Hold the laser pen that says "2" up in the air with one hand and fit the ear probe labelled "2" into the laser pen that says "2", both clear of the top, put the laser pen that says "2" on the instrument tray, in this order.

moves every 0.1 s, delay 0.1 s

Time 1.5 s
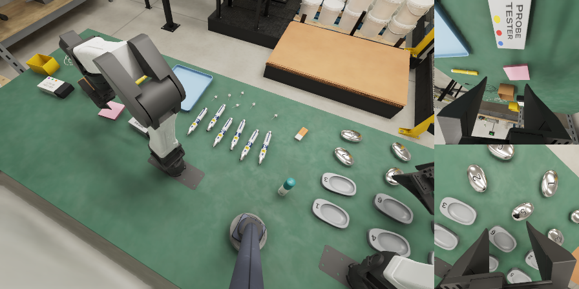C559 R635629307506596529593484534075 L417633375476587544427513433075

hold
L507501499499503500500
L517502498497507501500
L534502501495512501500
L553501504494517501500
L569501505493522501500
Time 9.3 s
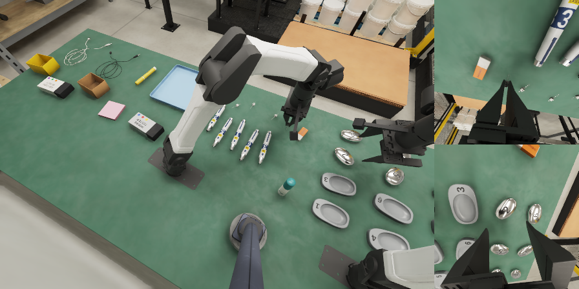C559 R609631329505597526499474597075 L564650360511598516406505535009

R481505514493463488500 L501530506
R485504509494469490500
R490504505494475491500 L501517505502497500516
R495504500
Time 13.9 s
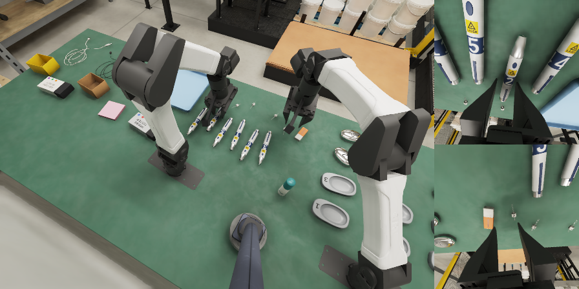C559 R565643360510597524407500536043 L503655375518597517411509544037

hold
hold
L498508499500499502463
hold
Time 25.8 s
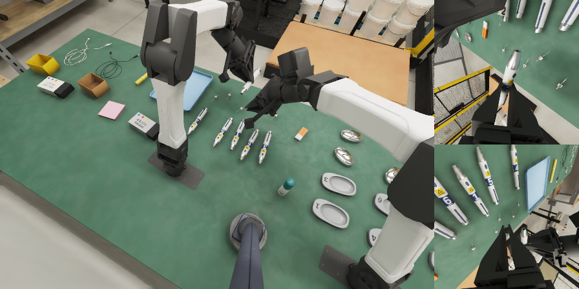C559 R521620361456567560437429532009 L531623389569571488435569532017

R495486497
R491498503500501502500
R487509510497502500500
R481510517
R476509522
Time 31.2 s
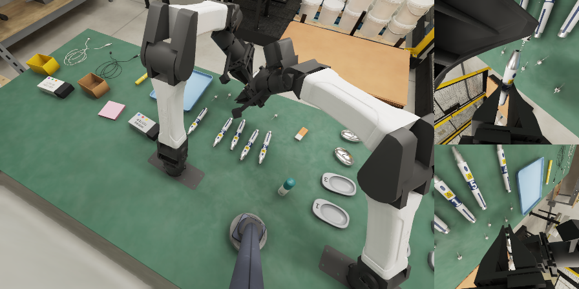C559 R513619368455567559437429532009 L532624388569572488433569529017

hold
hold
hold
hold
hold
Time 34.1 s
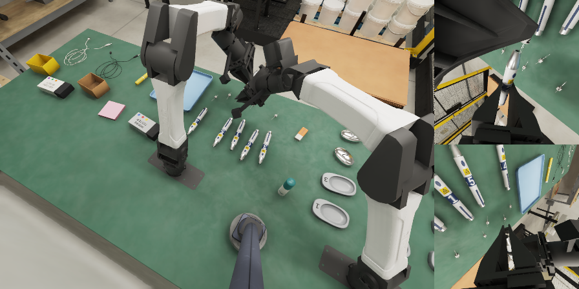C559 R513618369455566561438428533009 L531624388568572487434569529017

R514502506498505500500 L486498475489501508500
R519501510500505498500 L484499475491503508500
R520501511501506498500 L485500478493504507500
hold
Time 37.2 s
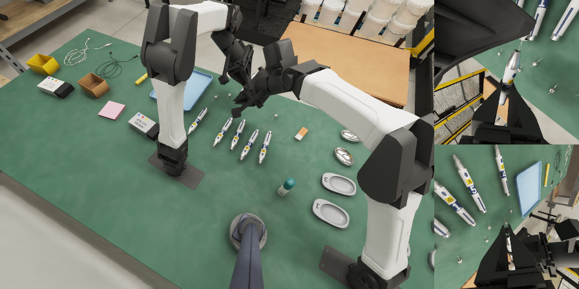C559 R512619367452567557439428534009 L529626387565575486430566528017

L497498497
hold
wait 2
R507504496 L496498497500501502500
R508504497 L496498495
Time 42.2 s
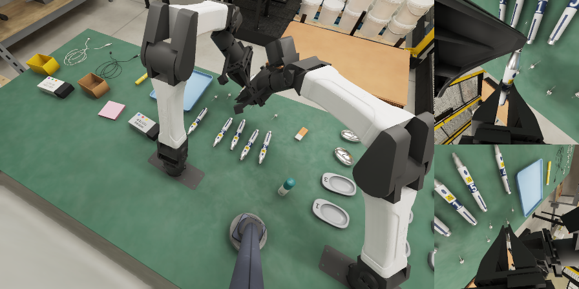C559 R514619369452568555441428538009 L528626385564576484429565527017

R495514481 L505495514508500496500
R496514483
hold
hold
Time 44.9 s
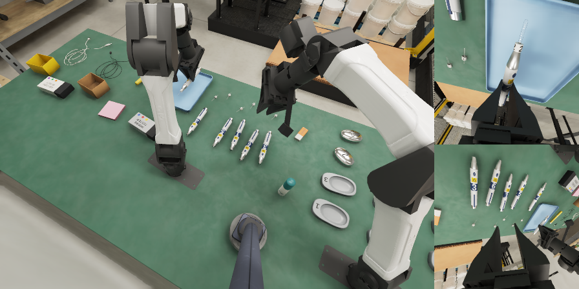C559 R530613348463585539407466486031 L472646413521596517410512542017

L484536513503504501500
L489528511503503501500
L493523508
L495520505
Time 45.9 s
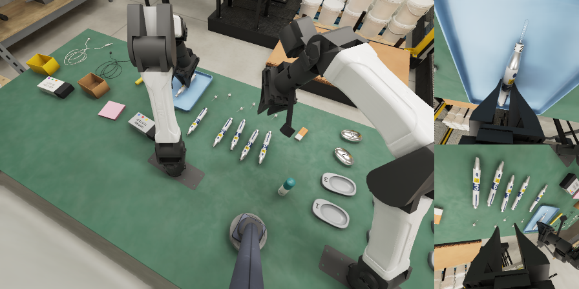C559 R531613348464585538407467485031 L468654416521596519411511544038

hold
L497510499
L497492502501501501500
L497470504504500501500
L496452500504497502500
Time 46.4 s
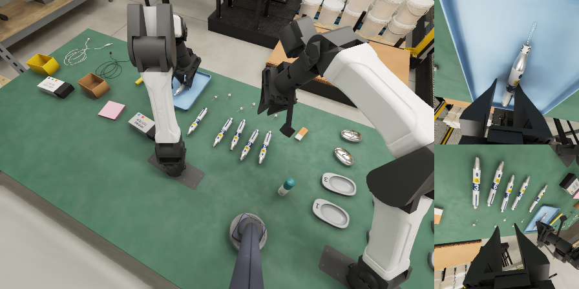C559 R531613348464585538407467485031 L468654416521596519411511544038

L495437492504492503500
L495431473504486503500
L495435452502480503500
L498446441499477502500
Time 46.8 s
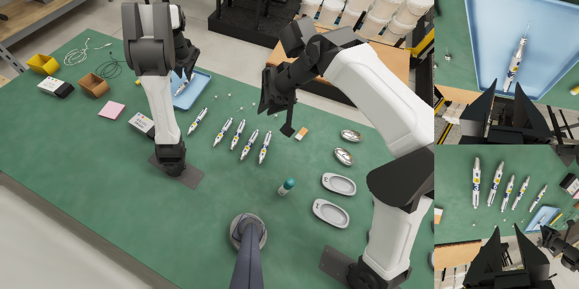C559 R531613348464585538407467485031 L469638413519595526408508539038

L501462437496477501500
L501477445494479501500
L500487458494483501500
L498493471495487502500
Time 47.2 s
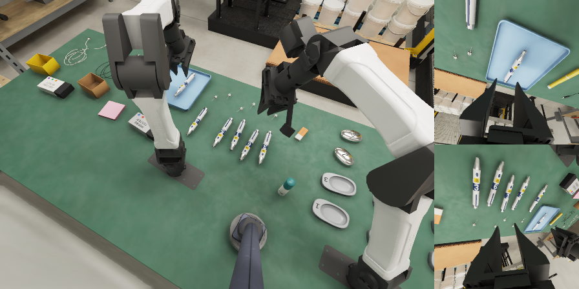C559 R531613348464585538407467485031 L469627399515594529403508523038

hold
L498499486
hold
hold
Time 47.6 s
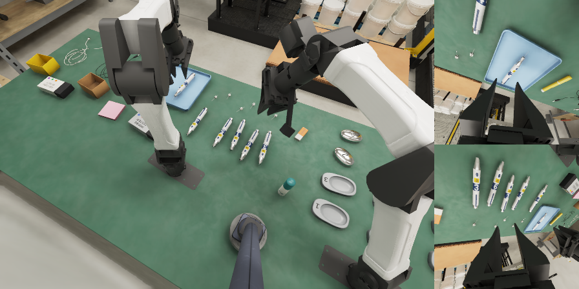C559 R531613348464585538407467485031 L469626397513595528402509517038

hold
hold
hold
hold
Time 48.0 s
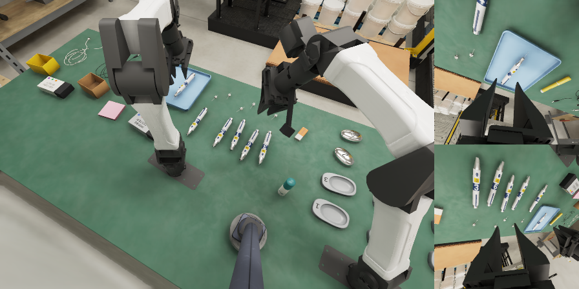C559 R531613348464585538407467485031 L469626397513595528402509516038

hold
hold
R500508500
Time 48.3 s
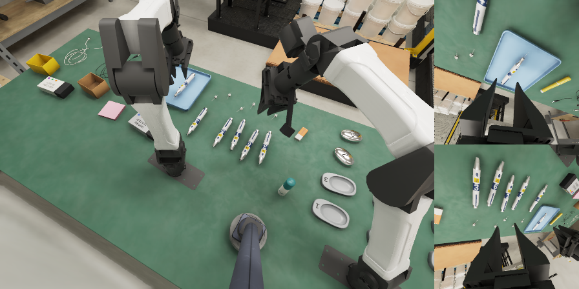C559 R531613348464585538407467485031 L469626397513595528402509516038

done
